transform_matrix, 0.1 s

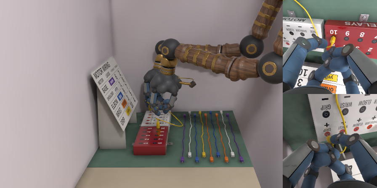R 729 -306 79, 25 22 -94, 70 64 33, 0, tips 0 17 152, 14 1 179, 0 -24 111, -14 1 178. L 654 -65 120, 18 -18 -97, -69 68 -26, 0, tips 0 -12 159, 20 -1 179, 0 25 113, -20 0 179. Base. Camera 522 1474 600, 14 -96 -25, -99 -12 -6
right matrix: -0.671 0.699 0.249 0.729 0.742 0.635 0.216 -0.306 -0.007 0.330 -0.944 0.079; gripper: 0.000; thumb: 0.000 0.017 0.152; index: 0.014 0.001 0.179; middle: 0.000 -0.024 0.111; ring: -0.014 0.001 0.178
left matrix: -0.705 -0.686 0.182 0.654 -0.709 0.681 -0.182 -0.065 0.001 -0.258 -0.966 0.120; gripper: 0.000; thumb: 0.000 -0.012 0.159; index: 0.020 -0.001 0.179; middle: 0.000 0.025 0.113; ring: -0.020 0.000 0.179
base: 0.000 0.000 0.000

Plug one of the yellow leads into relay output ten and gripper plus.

right matrix: -0.709 0.683 0.176 0.729 0.705 0.684 0.186 -0.306 0.006 0.256 -0.967 0.075; thumb: 0.000 0.020 0.149; index: 0.006 0.000 0.175; middle: 0.000 -0.026 0.114; ring: -0.007 0.000 0.175
left matrix: -0.705 -0.686 0.182 0.654 -0.709 0.681 -0.182 -0.065 0.000 -0.258 -0.966 0.120; middle: 0.000 0.026 0.113
